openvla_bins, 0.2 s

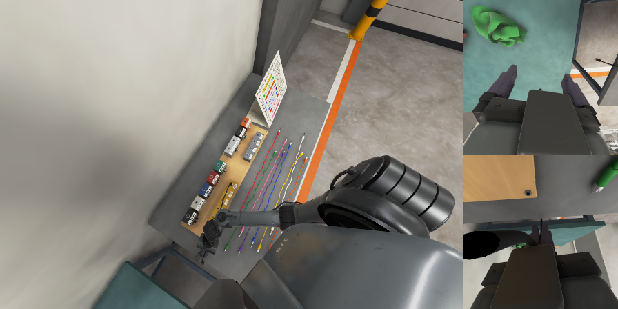R -138 505 790, -26 81 52, 93 35 -9, 8. L -447 737 518, 0 37 93, 71 -66 26, 94. Base. Head -45 68. Camera 975, 0 -37 -93

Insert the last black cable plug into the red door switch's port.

130 113 103 121 104 139 0 128 128 128 128 128 128 255 128 128 128 128 128
